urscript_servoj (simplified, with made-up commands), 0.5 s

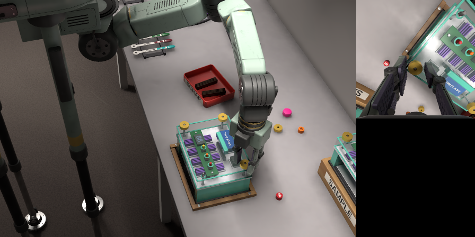R joints 12 111 90 91 69 89 -140, 501 -462 127, 0 0 -100, -61 79 0, 32. Torso joints 618. Base. Camera 110 -1181 1135, 20 66 -73, 96 -28 0
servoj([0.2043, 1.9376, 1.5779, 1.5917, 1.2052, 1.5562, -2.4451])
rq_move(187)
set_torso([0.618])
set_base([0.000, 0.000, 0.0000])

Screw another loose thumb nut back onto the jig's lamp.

servoj([0.2039, 1.9374, 1.5779, 1.5934, 1.2053, 1.5554, -2.4451])
rq_move(218)
set_base([0.000, 0.000, -0.0001])
